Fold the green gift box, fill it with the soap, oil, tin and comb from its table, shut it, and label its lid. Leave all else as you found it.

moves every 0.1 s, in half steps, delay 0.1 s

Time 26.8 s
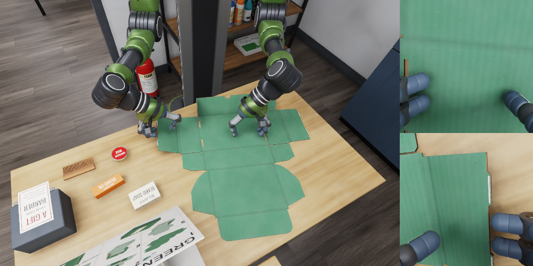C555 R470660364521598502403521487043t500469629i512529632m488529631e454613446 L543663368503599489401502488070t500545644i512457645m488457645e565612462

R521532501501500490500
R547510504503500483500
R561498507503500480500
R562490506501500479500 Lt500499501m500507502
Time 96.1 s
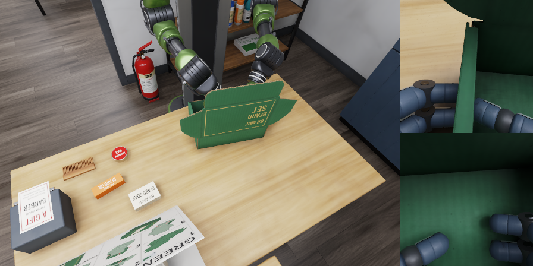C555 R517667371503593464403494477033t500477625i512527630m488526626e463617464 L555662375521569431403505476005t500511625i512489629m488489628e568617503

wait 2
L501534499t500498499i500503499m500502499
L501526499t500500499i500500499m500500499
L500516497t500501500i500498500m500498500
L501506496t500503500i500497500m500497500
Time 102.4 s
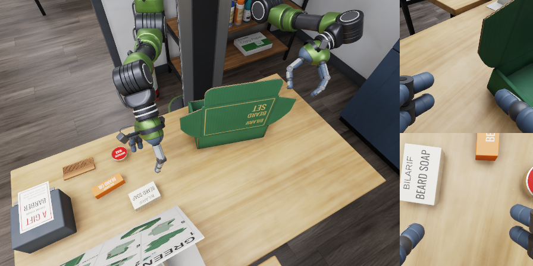C555 R463648331481596480433502574085t500449646i512551647m488550646e459612443 L582627386467552422408500539055t500535646i512462647m488463647e568618492

R499504380504534499500 Lt500496500i500506500m500505500
R500502421501522499500 Lt500497499i500502499m500502499
R500498460 Lt500490498i500507498m500509498
Lt500497499i500503499m500502499
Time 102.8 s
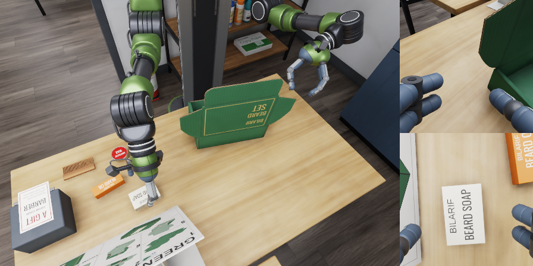C555 R463649311479597488448500586088t500447645i512552646m488552647e460600421 L582628386467553422408500539044t500531645i512470647m488469647e568618492

Lt500493499i500507499m500505499
R501498501500500500500 Lt500504501i500498501m500498501
R501498501
hold
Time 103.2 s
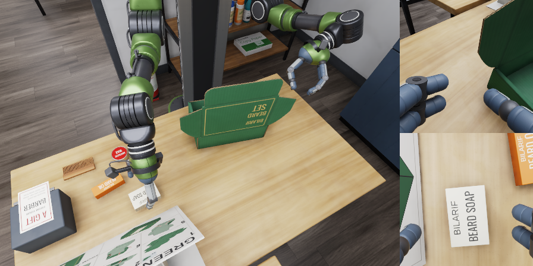C555 R463649311479597487449500586088t500447645i512552646m488552647e461599420 L582628386467553422408500539036t500527645i512474646m488473646e568618492

hold
hold
hold
L499498504
hold
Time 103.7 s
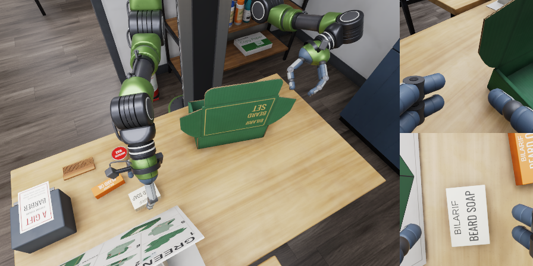C555 R463649311479597488449500586088t500447645i512552646m488552647e461599419 L582628386467553422408500539042t500530645i512471647m488471647e568618492

hold
hold
R497518503t500505500i500494500m500495500
R497540503500498500500
R499552504t500505500
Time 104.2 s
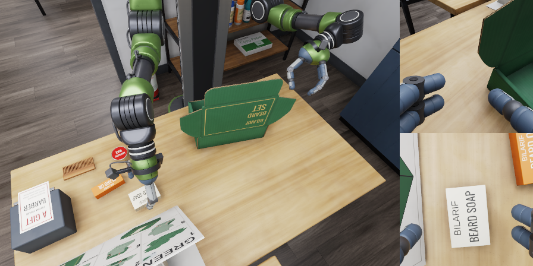C555 R463650311479597488449500586084t500449645i512550646m488550647e461599419 L582628386467553422408500539042t500530645i512471647m488471647e568618492

R500550503t500505500i500495500m500495500
R500546503t500505500i500495500m500495500
R500542503t500505500i500495500m500495500
R499528501t500505500i500495500m500495500
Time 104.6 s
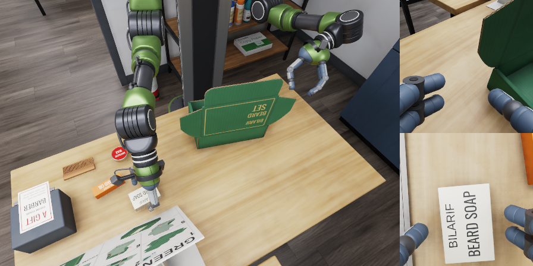C555 R462660311479597488448500585073t500455645i512544646m488545647e461599419 L582628386467553422408500539042t500530645i512471647m488471647e568618492

Rt500505500i500495500m500495500
Rt500505500i500495500m500495500
R500498503t500505500i500495500m500495500
Rt500505500i500495500m500495500
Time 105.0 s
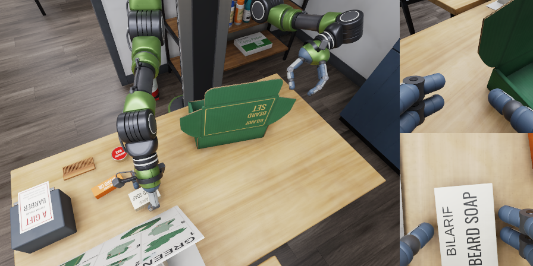C555 R462662311479597488448500585062t500460645i512538646m488539647e461599419 L582628386467553422408500539042t500530645i512471647m488471647e568618492

Rt500505500i500495500m500495500
Rt500505500i500495500m500495500
Rt500505500i500495500m500495500
Rt500505500i500495500m500495500
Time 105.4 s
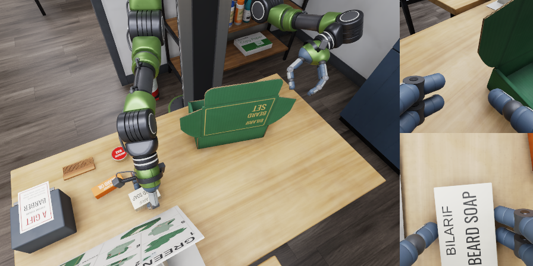C555 R462662311479597488448500585051t500466645i512533646m488534647e461599419 L582628386467553422408500539042t500530645i512471647m488471647e568618492

Rt500499500i500501500m500495500
Rt500503500i500498500m500498500
Rt500508498i500495499m500495499
Rt500513497i500491498m500493498
Rm500492498
Ri500491499m500491498
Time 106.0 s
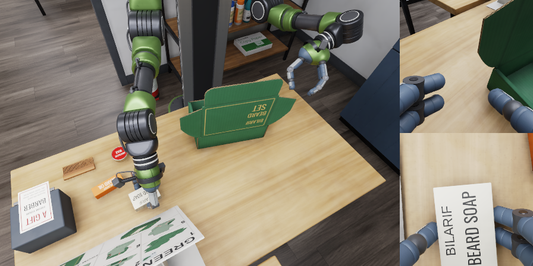C555 R462662311479597488448500585048t500467645i512532646m488532647e461599419 L582628386467553422408500539042t500530645i512471647m488471647e568618492

hold
R501484510500498500500
R503460525500494500500
R508442557500486500500
R512440598503478500500
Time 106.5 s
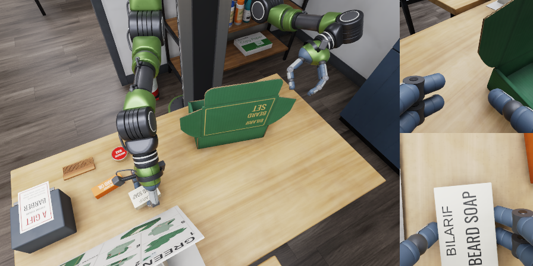C555 R463660312479597487447500585048t500468645i512532647m488532647e460600421 L582628386467553422408500539042t500530645i512471647m488471647e568618492

R517446630504470499500
R519450647504466499500
R521452651506464500500
R521452651507464499500
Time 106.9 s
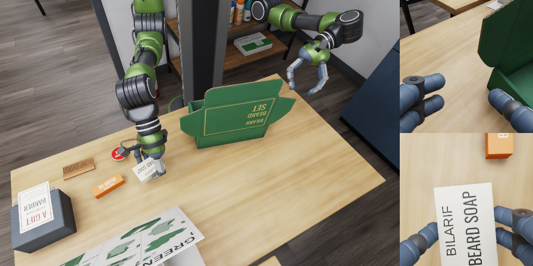C555 R465650331482597485434499575048t500468645i512532647m488532647e460610438 L582627386467553422408500539042t500530645i512471647m488471647e568618492

R525454650507462499500 L500498500
R532454649507460499500
R545458644504454499500
R562460639504446499500
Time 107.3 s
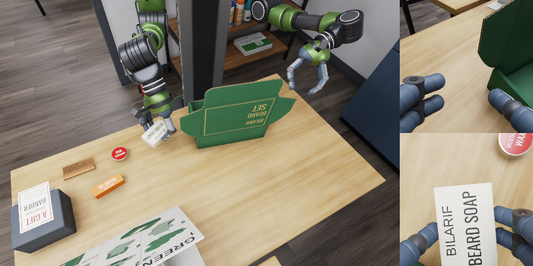C555 R470642357486598484419498559048t500468645i512532647m488532647e459616458 L582627386467553422408500539042t500530645i512471647m488471647e568618492

R586470618501438499500
R611484584501432499500
R633500543497430497500
R644514506496430496500
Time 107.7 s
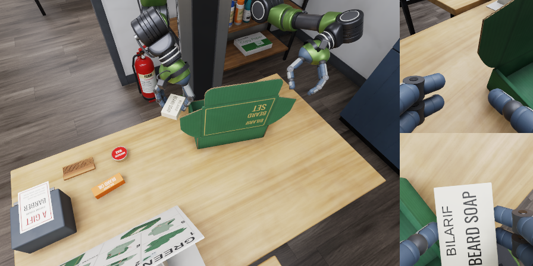C555 R483637378492598481404498527047t500468645i512532647m488532647e459618471 L582627386467553422408500539042t500530645i512471647m488471647e568618492

R641520481496436496500
R629522474496442496500
R599516478496456496500
R557508489
